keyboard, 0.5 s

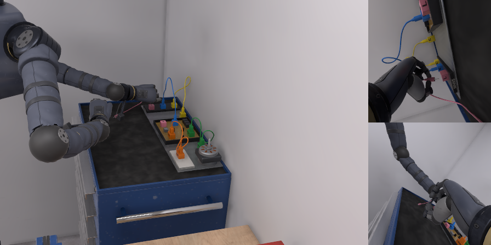R -275 717 1445, -9 67 74, -9 -74 67, 8, tips 18 30 106, 18 64 108, 6 44 74, -10 40 66, -21 39 59. L -89 774 1769, 22 38 90, -98 7 21, 0, tips 12 -35 106, 19 -54 108, 6 -46 62, -11 -43 55, -22 -42 50. Base. Camera 841, 3 45 89, 100 -6 0

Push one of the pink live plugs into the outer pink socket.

L> f3 w4 k12 q1 l10
